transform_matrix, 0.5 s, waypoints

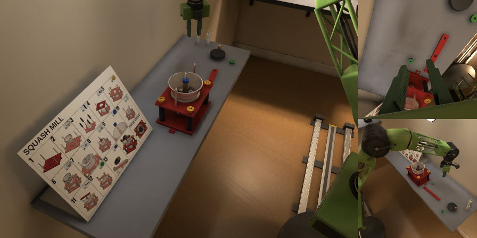R 931 -58 212, -1 0 -100, -53 -85 0, 33. Base. Camera 247 839 855, 45 -53 -72, -76 -66 1
matrix: 0.851 -0.525 -0.011 0.931 -0.525 -0.851 0.004 -0.058 -0.011 0.002 -1.000 0.212; gripper: 0.033
base: 0.000 0.000 0.000

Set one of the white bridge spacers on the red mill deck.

matrix: 0.846 -0.534 0.001 1.029 -0.534 -0.846 0.003 -0.209 -0.001 -0.003 -1.000 0.148
